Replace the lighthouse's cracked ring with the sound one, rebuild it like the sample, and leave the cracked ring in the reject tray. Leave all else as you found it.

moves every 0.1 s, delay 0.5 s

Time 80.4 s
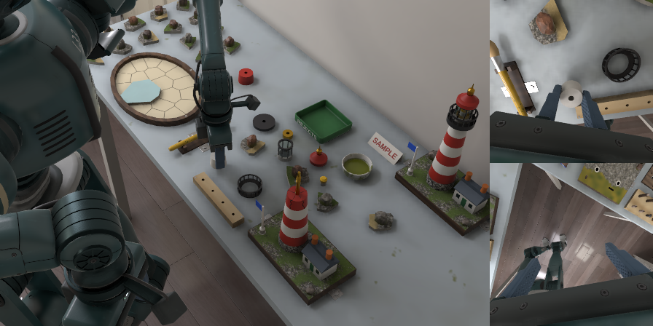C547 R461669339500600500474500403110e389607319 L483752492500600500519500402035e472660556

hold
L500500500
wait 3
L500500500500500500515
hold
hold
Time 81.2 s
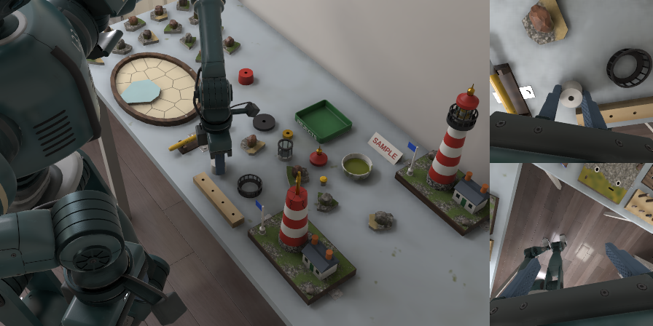C547 R461669339500600500474500403110e389607319 L482756492500600500519500402035e473662555

hold
L500499500
L500490500
L501478500500500500504
L503465497
L506455492
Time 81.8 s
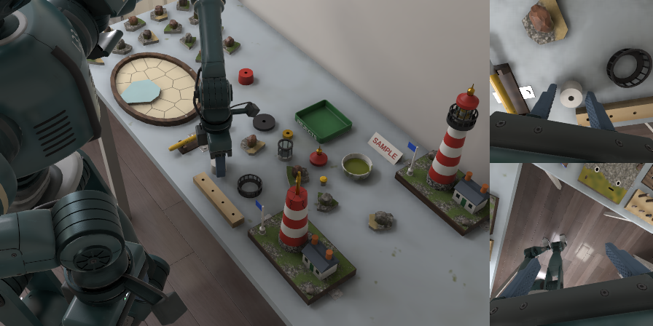C547 R461669339500600500474500403110e389607319 L482756492500600500519500402050e473662555

L511453485
L516455479501499500500
L519459474e524486483
L521462471500498500500
L523465469
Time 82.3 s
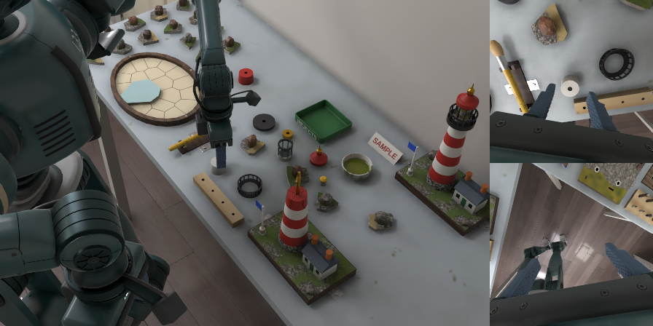C547 R461669339500600500474500403110e389607319 L483745491500600500519500402054e471659557

L524466468500498500500
L525467466
L525469466500499500500
L526470465500499500500
L526471465500498500500
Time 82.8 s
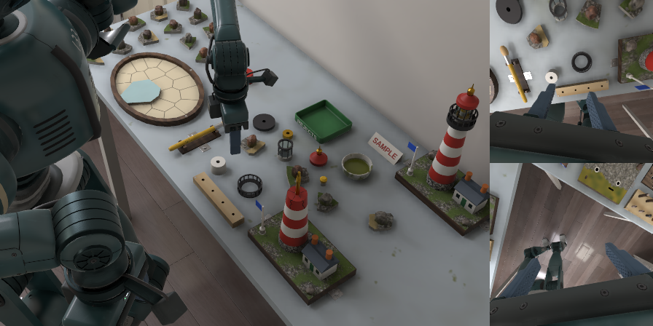C547 R461669339500600500474500403110e389607319 L492723479500600500522500402054e478652551

L527471464500498500500
L527472464500498500500e516484464
L527476464
L527482464500498499500
L523496469
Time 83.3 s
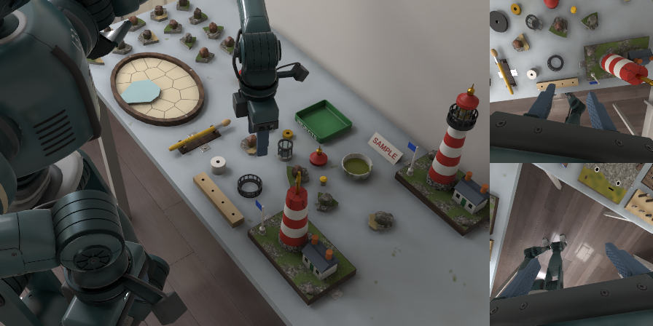C547 R461669339500600500474500403110e389607319 L506706461500600500524500403054e492647536

L516512477499499500500
L509529488
L504539496
L501543500
L499541500
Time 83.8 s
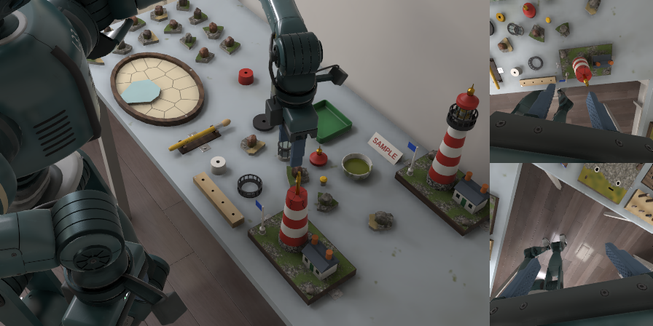C547 R461669339500600500474500403110e389607319 L520694442500600501527501404054e500640515

L499533500
L500523500
L500512500
L500505500
hold
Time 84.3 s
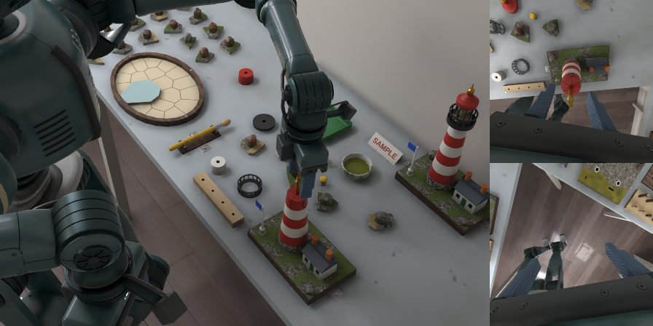C547 R461669339500600500474500403110e389607319 L524711438499600500528500404054e502647508

hold
L499500501500500500481
L499501501
hold
hold
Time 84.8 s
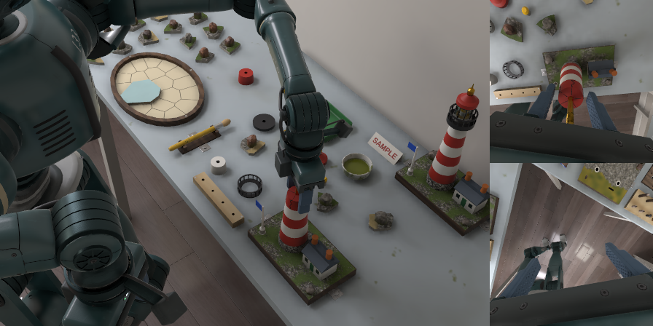C547 R461669339500600500474500403110e389607319 L523720438500600500528500404054e502652508

hold
L499498500
L499489500500500500495
L500477500
L500464500
L500455500
L500451500e498474502
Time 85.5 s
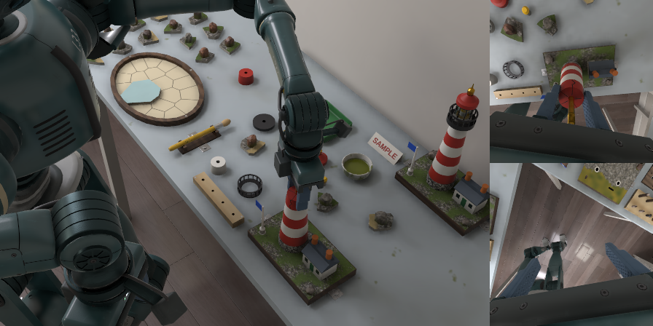C547 R461669339500600500474500403110e389607319 L523720438500600500528500404039e502652508

L500454502
L503465511
L506480522
L510496535
L513510545
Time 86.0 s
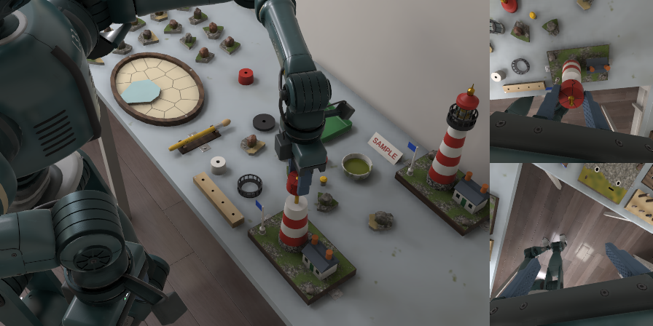C547 R461669339500600500474500403110e389607319 L523706438500600500528500404039e502646509

L513519549
L513522550
L513522549
L513522549
L513521548
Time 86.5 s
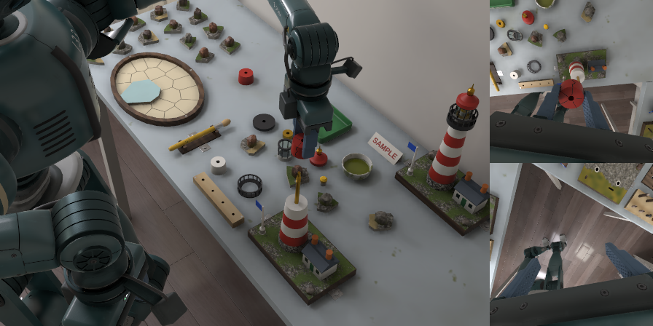C547 R461669339500600500474500403110e389607319 L525691446500600499528499404039e500639516

L513521548e483506525
L514522549e483506523
L514522548e484507520
L513523549e485507517
L513524548
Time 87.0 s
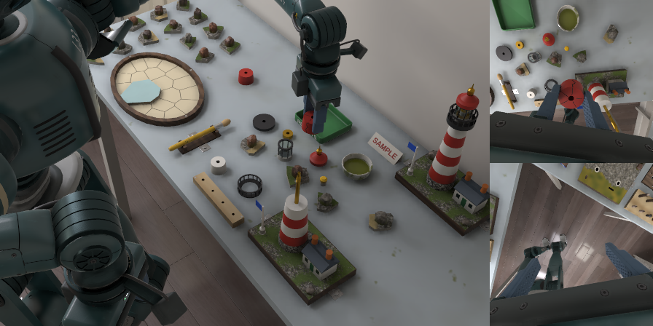C547 R461669339500600500474500403110e389607319 L532702472500600499528500404039e492645535

L512526547
L512528545
L512531542
L511534540
L509539535
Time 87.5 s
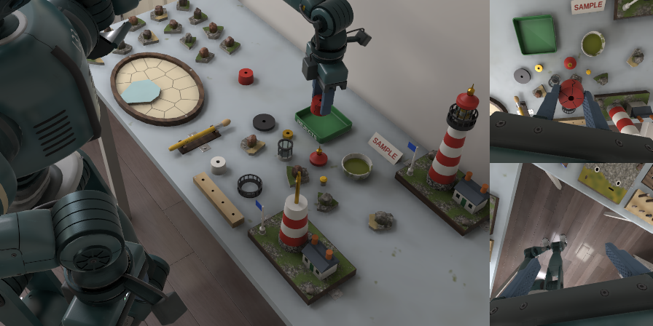C547 R461669339500600500474500403110e389607319 L539714498500600500528500404039e483649546

L507541528
L505535516
L503526508
L501513502
hold
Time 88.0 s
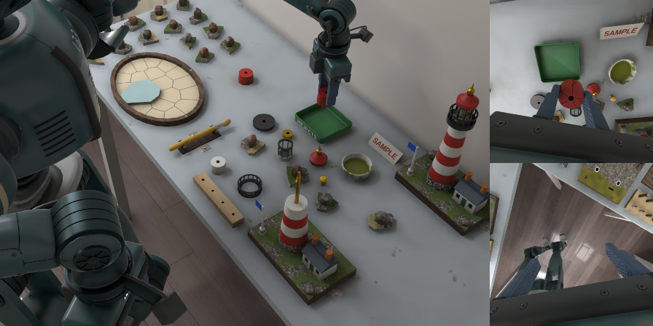C547 R461669339500600500474500403110e389607319 L545729521500600500528500404039e479654550

L500500500
hold
L500502500
L499509500
L498516500
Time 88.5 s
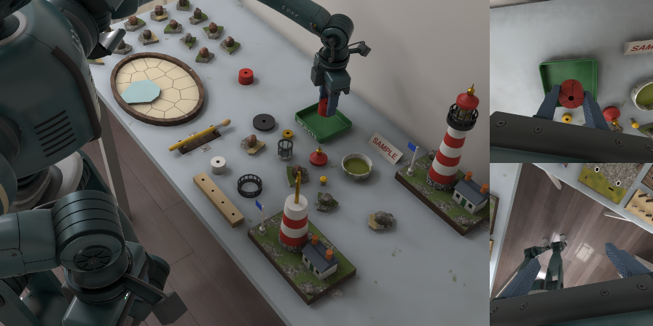C547 R461669339500600500474500403110e389607319 L547745530500600500527500404039e481660548

L498519500
L499518500
L500513500
L500508500
L500506499
L500505499499500500500
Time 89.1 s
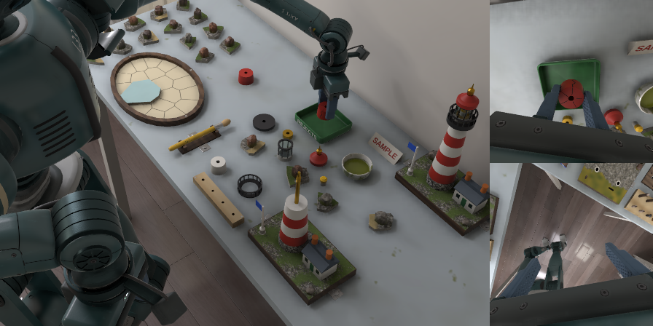C547 R461669339500600500474500403110e389607319 L547749530500600500528500404039e482662547

hold
hold
hold
L500501500500500500500
hold
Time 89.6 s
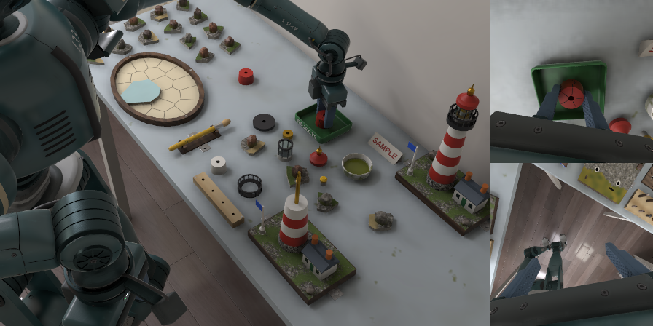C547 R461669339500600500474500403110e389607319 L546755530500600500528500404039e483665545

hold
hold
L500500500
hold
hold
hold
L500500500500500500515
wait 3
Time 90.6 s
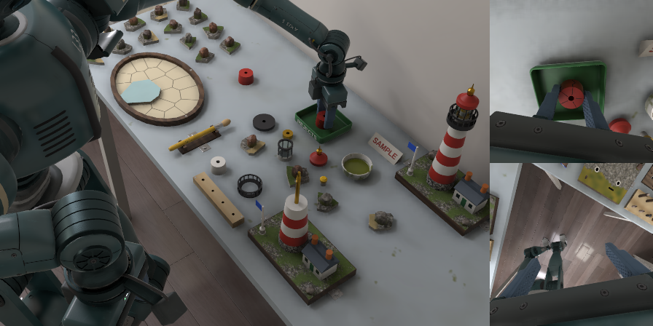C547 R461669339500600500474500403110e389607319 L546755530500600500528500404039e483665545

L500497500
L500487500
L499477502
L491476509
L482482518
L471491527
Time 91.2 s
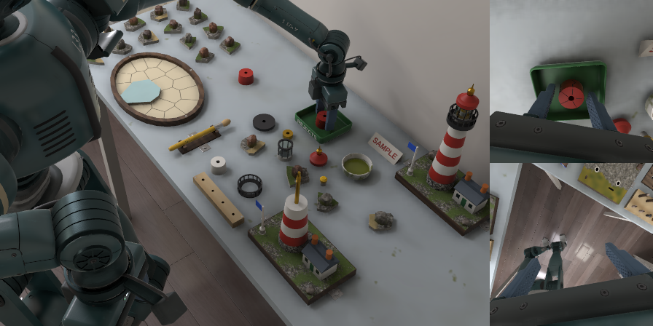C547 R461669339500600500474500403110e389607319 L546755530500600500528500404054e483665545

L465498533
L462501536
L460501537
L460501537
L460502537
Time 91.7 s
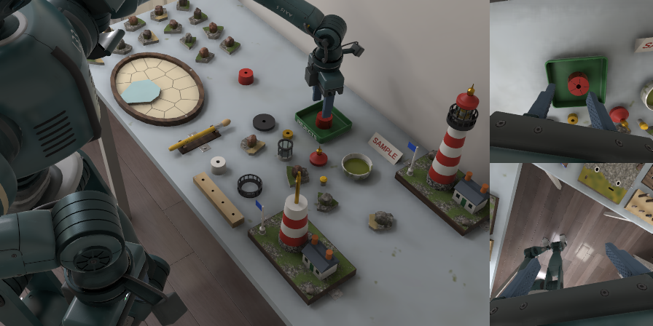C547 R461669339500600500474500403110e389607319 L544747532500600500528500404054e477660551

L461502536
L462501535
L463502535
L466504532
L476509523
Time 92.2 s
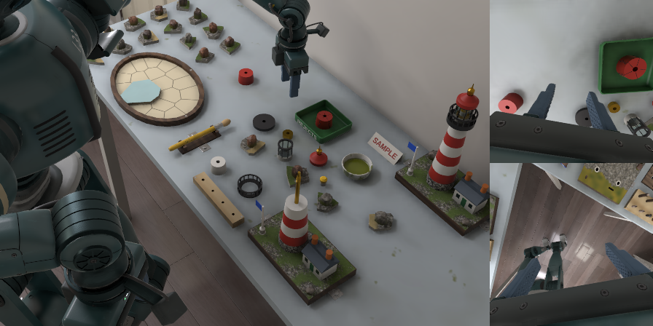C547 R461669339500600500474500403110e389607319 L523746551501600500528500404054e459655564

L485511514
L493508506
L498503502
hold
hold
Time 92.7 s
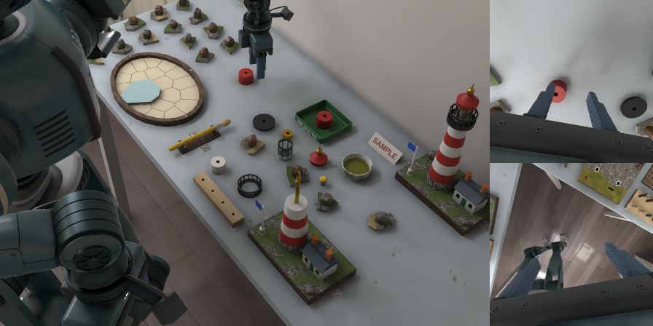C547 R461669339500600500474500403110e389607319 L503747570500600500528500404054e442649570

hold
hold
L501500499
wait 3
L496506499
L493512499
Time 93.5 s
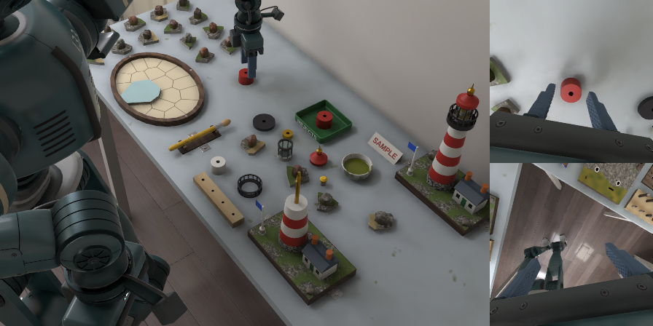C547 R461669339500600500474500403110e389607319 L499750573500600500528500404054e441649570

L495515499
L498514500
L499509500
hold
hold
L500500500500500500481
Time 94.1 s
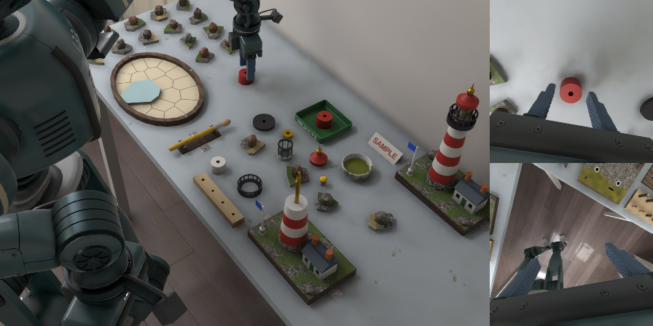C547 R461669339500600500474500403110e389607319 L498752573500600500528500404054e442649570

hold
hold
hold
hold
L501500500500500500494
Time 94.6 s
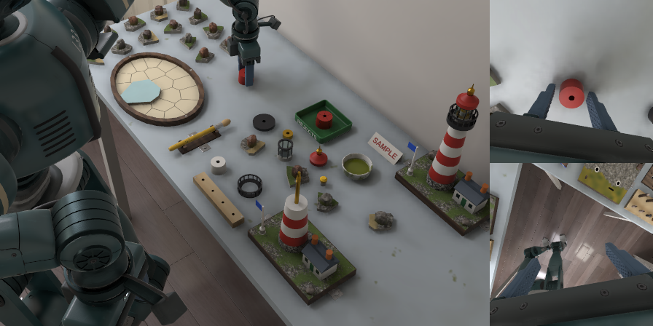C547 R461669339500600500474500403110e389607319 L497756573500600500528500404054e444650570

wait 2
L500500500
L500498500
L500494499
L501483492
L503473483e485495504
L506469470e486497503
L508470458
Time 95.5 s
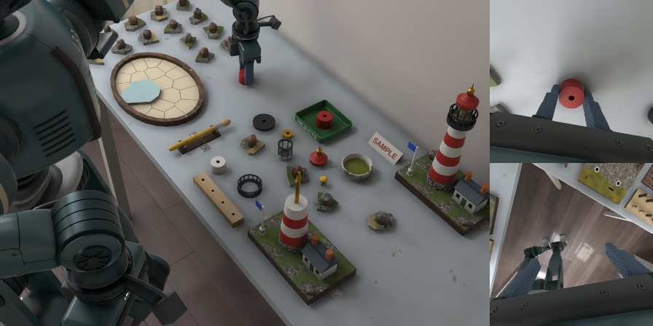C547 R461669339500600500474500403110e389607319 L498756573500600500528500404040e444650570

L509474452
L509477450
L509478449
L510478449
L510478448
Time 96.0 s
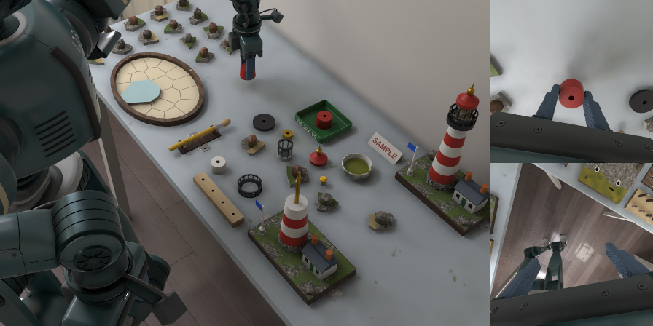C547 R461669339500600500474500403110e389607319 L499748568500600500528500404040e439648571

L510478448
L510478449
L509478449
L509478448
L509478449e537504483
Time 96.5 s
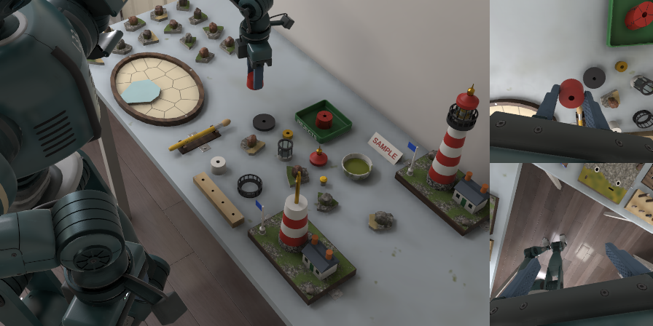C547 R461669339500600500474500403110e389607319 L504734540500600500528500404040e443649570

L510478450e539500479
L510478450
L509478449
L509478449
L510478448
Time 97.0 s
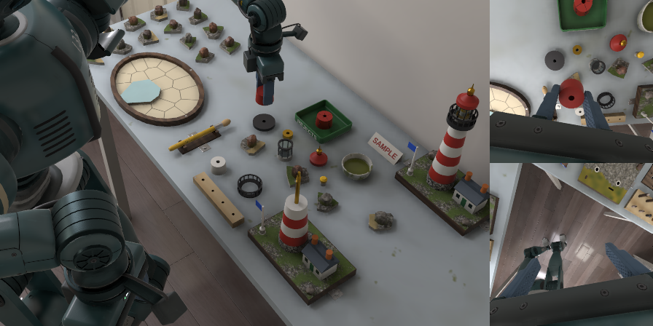C547 R461669339500600500474500403110e389607319 L509722512500600500528500404040e458653565

L509478449
L509478449
L509478449
L510478449
L509479450
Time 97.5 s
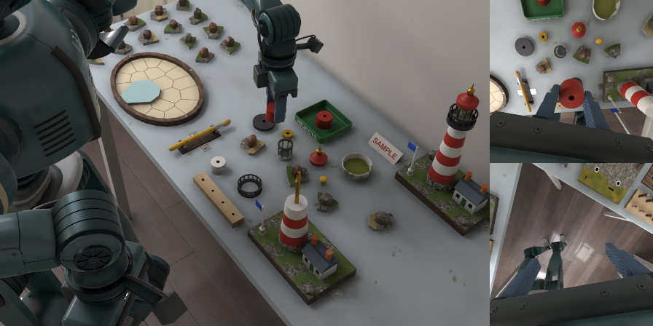C547 R461669339500600500474500403110e389607319 L514711486500600500528500404040e479653551

Re499500500 L509482449e520488451
L509488451
L507500464
L504510479
L502510492
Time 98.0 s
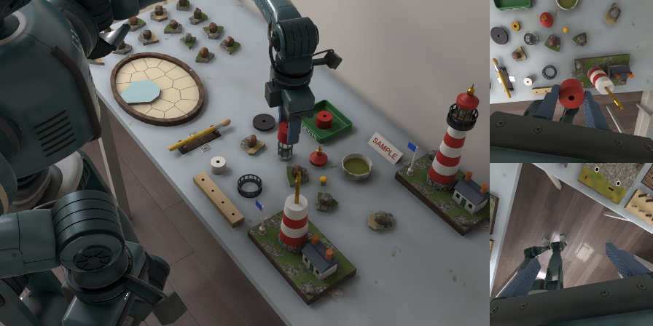C547 R461669339500600500474500403110e389607319 L519699459500600500528500404040e495651529

hold
hold
hold
hold
L498502500
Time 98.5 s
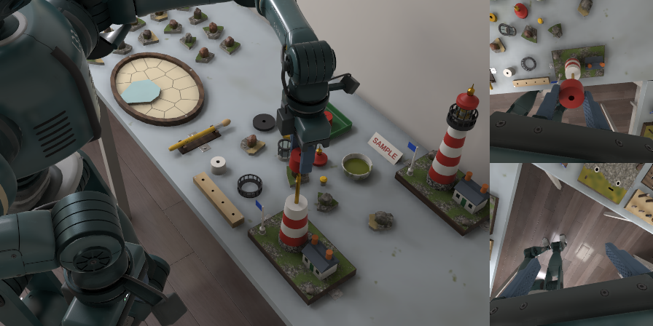C547 R461669339500600500474500403110e389607319 L523696438500600500528500404040e502648509

L497506500
L498516500
L500527500
L500536501
L500539501
L500535500
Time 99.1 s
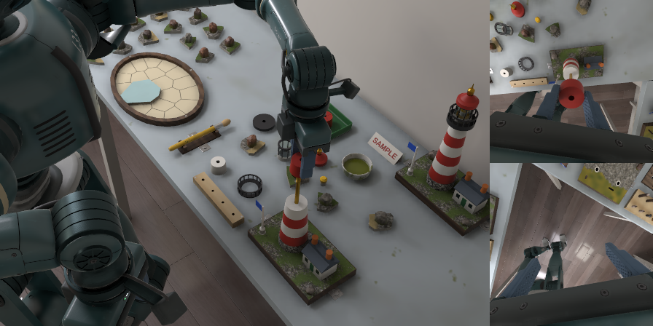C547 R461669339500600500474500403110e389607319 L523697438500600499528499404040e502649509

L500529500
L500519500
L500509500
L500503500
hold
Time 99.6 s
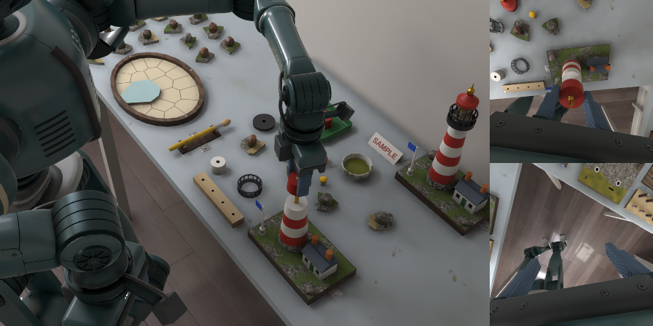C547 R461669339500600500474500403110e389607319 L523712438500600499528500404040e502656509

hold
L500501500500500500514
hold
hold
hold
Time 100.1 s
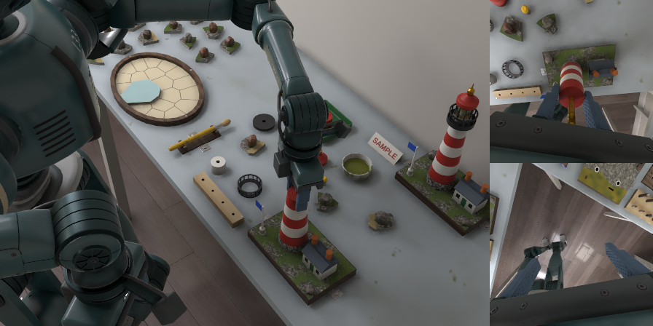C547 R461669339500600500474500403110e389607319 L523720438500600499528500404040e502660509

L499495500
L500487500
L500476500
L500467500
L500461500
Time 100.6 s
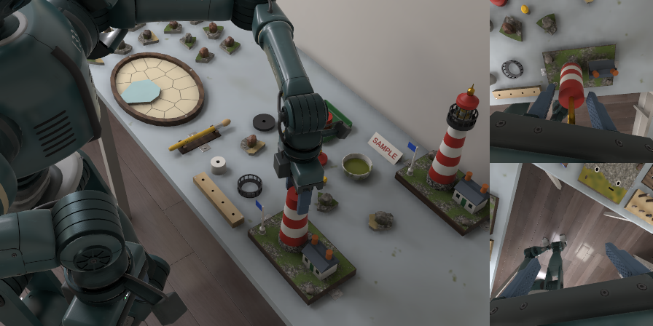C547 R461669339500600500474500403110e389607319 L523721438500600500528500404054e502660509

L501458500
L497462504
L491470512501501500500
L484486523501501500496
L477504533500501500500
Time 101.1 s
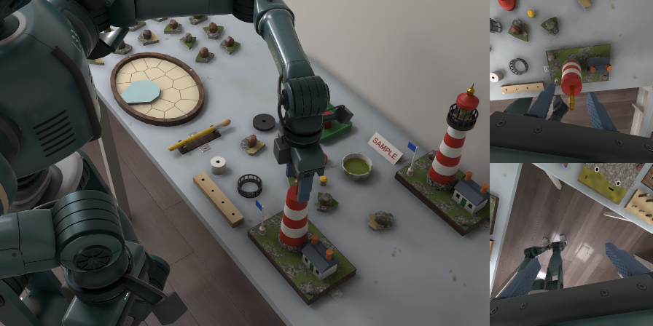C547 R461669339500600500474500403110e389607319 L523712438500600499528499404054e502656509

L472519538500502501500
L471527539500502501500e483509541
L472530538500502500500
L473531538
L473532538500502501500
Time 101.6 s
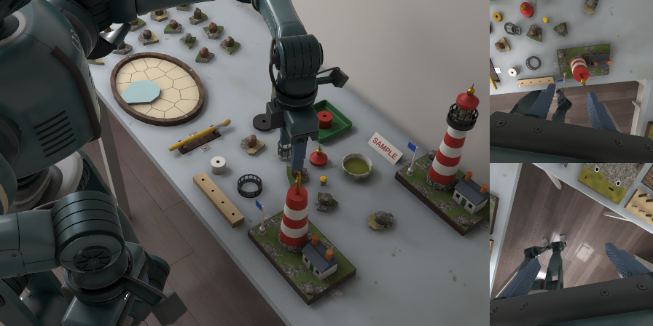C547 R461669339500600500474500403110e389607319 L518695444500600500527500404050e501648514

L474533536
L474534535500502500500
L474536535
L475538534500501500500
L477540531500501501500
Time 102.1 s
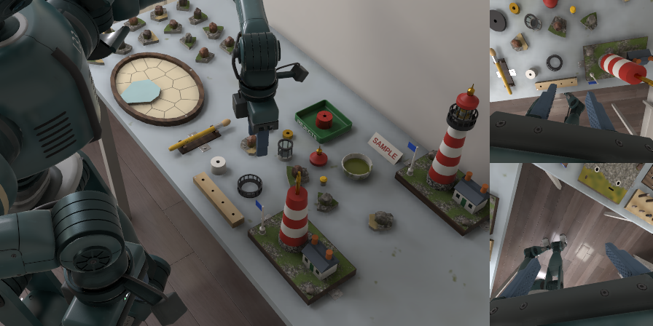C547 R461669339500600500474500403110e389607319 L503710464500600499524499403050e491654536

L480542527
L483545523501501500500e484505511
L488541516
L493533509500501500500
L497522504
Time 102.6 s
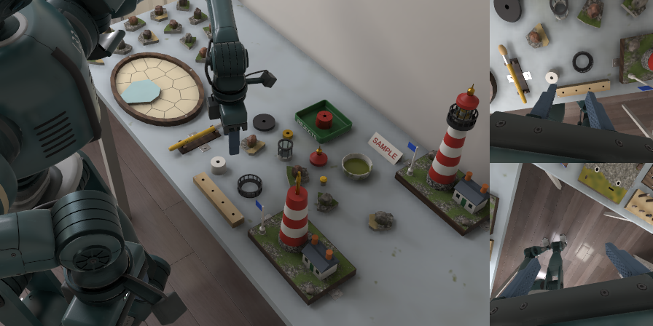C547 R461669339500600500474500403110e389607319 L489729483500600499521499402050e476659553

hold
hold
L501499499
hold
L500506500
